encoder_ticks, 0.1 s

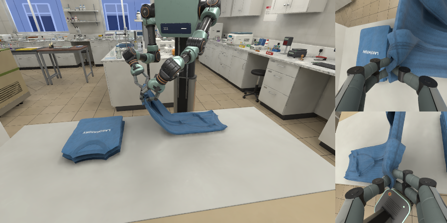R joints -2 -5 110 31 -90 62, 467 -87 1046, 26 59 -77, 58 -73 -36, 0, tips 0 -8 143, 12 9 144, -12 8 144. L joints 47 -5 38 36 -81 -58, 653 31 1046, 4 -63 -77, -53 65 -55, 1, tips 0 9 143, 12 -9 145, -12 -10 145. Torso joints 931. Base. Camera 1333 475 1412, -80 -37 -48, -41 91 -1
2026,1992,3300,2402,1022,2752,0,0,-8,143,12,9,144,-12,8,144,2585,1991,2482,2461,1121,1383,1,0,9,143,12,-9,145,-12,-10,145,931,0,0,2048

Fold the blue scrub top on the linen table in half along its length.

2021,1981,3307,2390,1019,2749,0,0,9,134,12,-3,139,-12,-4,139,2575,1995,2501,2465,1112,1385,0,0,-7,135,12,5,139,-12,4,139,931,-22,36,2048
